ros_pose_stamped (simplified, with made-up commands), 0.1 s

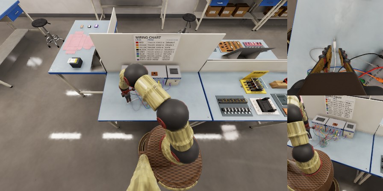R 496 359 78, 0 0 -100, 88 48 1, 26. Base. Head 0 63. Camera 41 198 1085, 45 0 -89, 0 -100 0
pose: {position: {x: 0.4960, y: 0.3593, z: 0.0776}, orientation: {x: 0.511, y: 0.860, z: 0.003, w: 0.000}}
gripper: {position: 0.0259}
base: {forward: 0.0000, left: 0.0000, turn_left: 0.000}
head: {pan: -0.002, tilt: 1.103}

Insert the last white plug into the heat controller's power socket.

pose: {position: {x: 0.4936, y: 0.3547, z: 0.0528}, orientation: {x: 0.511, y: 0.860, z: 0.002, w: 0.000}}
gripper: {position: 0.0209}
